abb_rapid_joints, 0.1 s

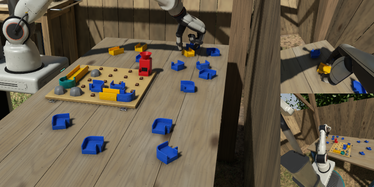R joints -18 38 77 25 41 -44, 735 344 43, -13 20 -97, 84 54 0, 31, tips 22 30 177, 22 104 178, 9 62 105, -14 57 94, -31 56 84. Torso joints 388. Base. Camera 971 -1283 545, -26 87 -42, 96 28 -1
MoveAbsJ [-18.4,38.3,77.0,24.8,40.8,-44.3], vmax, fine, tool0;
g_MoveTo 31.0;
Set_thumb [21.7,30.5,176.9];
Set_index [21.6,103.7,178.0];
Set_middle [8.7,61.9,105.1];
Set_ring [-14.3,56.8,93.8];
Set_little [-30.7,55.9,84.2];
Set_torso [388.4];
Set_base [0.0,0.0,0.0];

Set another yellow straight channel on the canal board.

MoveAbsJ [-18.5,38.7,77.4,25.7,39.9,-44.9], vmax, fine, tool0;
g_MoveTo 27.4;
Set_thumb [21.7,31.5,176.9];
Set_index [21.6,102.7,178.0];
Set_middle [8.7,61.9,106.1];
Set_ring [-14.3,57.8,93.8];
Set_little [-29.7,55.9,84.2];
Set_base [-0.1,-0.3,0.0];
